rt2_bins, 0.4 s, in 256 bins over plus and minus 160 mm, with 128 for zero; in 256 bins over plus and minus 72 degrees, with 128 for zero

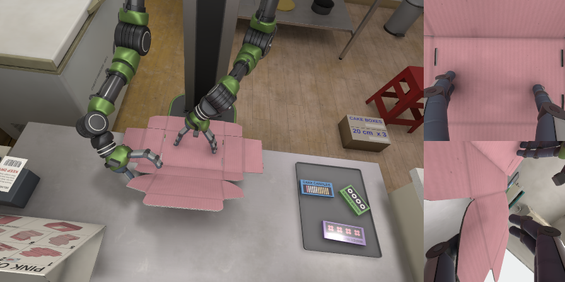R 678 -110 884, 19 95 -26, -65 31 70, 50, tips 0 -34 145, 12 33 147, -12 33 147. L 511 8 797, 34 0 -94, -6 -100 -2, 126, tips 0 77 145, 12 -74 147, -12 -77 145. Base. Camera 984 46 1624, -52 2 -85, -9 99 8

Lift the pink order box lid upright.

0 74 134 134 133 116 135 126 128 120 129 128 134 128 128 134 128 123 128 129 128 89 129 12 128 127 128 128 128 128 128 130 129 128 128 128
